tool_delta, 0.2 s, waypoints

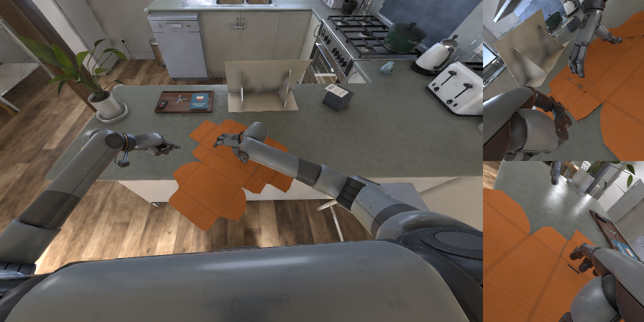R -49 622 439, -3 100 3, -83 -4 56, 96, tips 19 -35 108, 32 129 107, 6 124 111, -21 131 104. L -324 556 393, 10 99 9, -70 14 -70, 0, tips 35 -77 95, 29 -106 123, 6 -40 64, -13 -38 60. Base. Head -4 57. Camera 649, 0 84 54, 100 0 0

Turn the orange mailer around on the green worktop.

R511463487492500500500t499499499i500501500m500506498r500499500 L509489542499499500500t500500500i501496497m500500500r500500500 B500500500
